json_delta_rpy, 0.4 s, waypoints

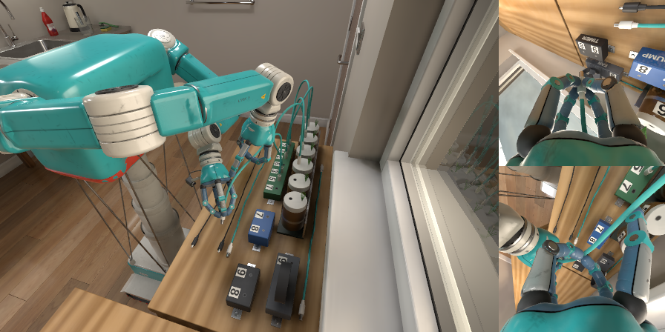R 472 -56 252, -23 -4 -97, 91 -35 -20, 1, tips 0 -7 111, 78 0 121, 0 7 111, -77 0 121. L 430 -178 165, 43 -66 -61, -40 47 -79, 7, tips 0 10 122, 11 0 122, 0 -11 123, -10 0 122. Base. Camera 628 -539 672, -24 72 -66, 96 29 -4

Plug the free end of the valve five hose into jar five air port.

{"right": {"position": {"x": -0.6, "y": 0.0, "z": 0.2}, "rotation": {"roll": -0.1, "pitch": 0.0, "yaw": 0.0}, "grip": 0.22, "thumb": {"thumb_x": 0.0, "thumb_y": -13.6, "thumb_z": -0.8}, "index": {"index_x": 18.4, "index_y": 0.0, "index_z": -12.6}, "middle": {"middle_x": 0.0, "middle_y": 12.2, "middle_z": -0.2}, "ring": {"ring_x": -18.4, "ring_y": 0.0, "ring_z": -13.0}}, "left": {"position": {"x": 0.2, "y": 0.1, "z": -0.2}, "grip": 0.00, "thumb": {"thumb_x": 0.0, "thumb_y": -19.2, "thumb_z": -13.6}, "index": {"index_x": -28.4, "index_y": 0.0, "index_z": -21.8}, "middle": {"middle_x": 0.0, "middle_y": 29.8, "middle_z": -22.8}, "ring": {"ring_x": 27.9, "ring_y": 0.0, "ring_z": -20.9}}, "base": {"forward": 0.1, "left": 0.0, "turn_left": 0.0}}
